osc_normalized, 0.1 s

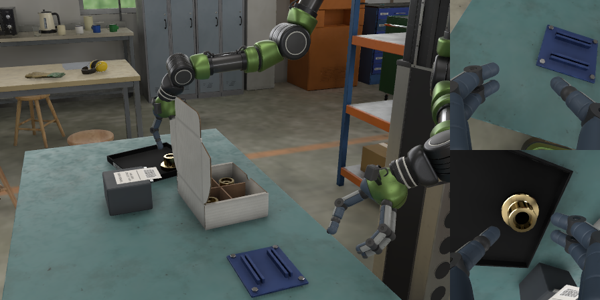R 634 -293 79, 0 17 -98, -56 82 15, 61, tips 0 -40 146, 12 39 147, -12 39 147. L 479 387 99, 69 9 -71, 16 -99 4, 62, tips 0 40 145, 12 -39 147, -12 -39 147. Base. Camera 977 989 562, -35 -86 -36, -92 38 -1

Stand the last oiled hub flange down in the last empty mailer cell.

[-0.001, 0.002, -0.034, 0.000, 0.000, 0.000, 0.05, 0.000, 0.013, 0.000, 0.000, -0.015, 0.000, 0.000, -0.012, 0.000, 0.000, 0.000, 0.000, 0.000, 0.000, 0.000, 0.02, 0.000, 0.000, 0.000, 0.000, 0.000, 0.000, 0.000, 0.000, 0.000, 0.000, 0.000, 0.000]
